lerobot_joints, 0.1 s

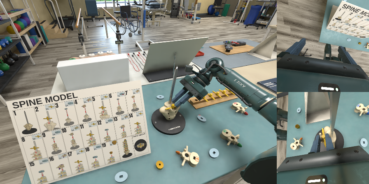R joints 37 59 -27 84 -72 92 -77, 462 -317 136, 0 70 -71, 100 0 0, 18. L joints 148 60 -118 108 -57 105 -135, 361 299 380, 0 0 -100, 0 -100 0, 110. Torso joints 324. Base. Head -18 38. Camera 111 -27 525, 75 -24 -62, -31 -95 0
{"right_j1.pos": 37.4, "right_j2.pos": 58.9, "right_j3.pos": -27.2, "right_j4.pos": 84.1, "right_j5.pos": -72.0, "right_j6.pos": 91.6, "right_j7.pos": -76.6, "right_grip.pos": 16, "left_j1.pos": 148.3, "left_j2.pos": 60.3, "left_j3.pos": -117.6, "left_j4.pos": 107.7, "left_j5.pos": -56.9, "left_j6.pos": 105.3, "left_j7.pos": -134.9, "left_grip.pos": 100, "t1.pos": 324.4, "forward.pos": 0.0, "left.pos": 0.0, "turn_left.pos": 0.0, "pan.pos": -18.1, "tilt.pos": 38.0}

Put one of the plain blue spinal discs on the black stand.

{"right_j1.pos": 38.8, "right_j2.pos": 60.5, "right_j3.pos": -26.4, "right_j4.pos": 82.7, "right_j5.pos": -70.5, "right_j6.pos": 94.2, "right_j7.pos": -77.3, "right_grip.pos": 16, "left_j1.pos": 148.3, "left_j2.pos": 60.3, "left_j3.pos": -117.6, "left_j4.pos": 107.7, "left_j5.pos": -56.9, "left_j6.pos": 105.3, "left_j7.pos": -135.0, "left_grip.pos": 100, "t1.pos": 324.4, "forward.pos": -0.1, "left.pos": 0.0, "turn_left.pos": 0.0, "pan.pos": -18.1, "tilt.pos": 38.0}
